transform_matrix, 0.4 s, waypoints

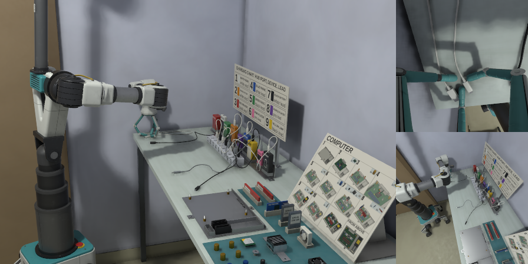R 590 118 -19, 0 0 -100, -84 -55 0, 23, tips 0 -18 168, 16 9 168, -16 8 168. Base. Camera -624 -1906 796, 58 76 -31, 80 -60 1
matrix: 0.548 -0.836 0.004 0.590 -0.836 -0.548 0.002 0.118 0.001 -0.004 -1.000 -0.019; gripper: 0.023; thumb: 0.000 -0.018 0.168; index: 0.016 0.009 0.168; middle: -0.016 0.008 0.168
base: 0.000 0.000 0.000

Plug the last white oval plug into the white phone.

matrix: 0.548 -0.836 0.004 0.590 -0.836 -0.548 0.002 0.118 0.001 -0.005 -1.000 -0.022; gripper: 0.017; thumb: 0.000 -0.013 0.167; index: 0.011 0.007 0.168; middle: -0.011 0.006 0.168
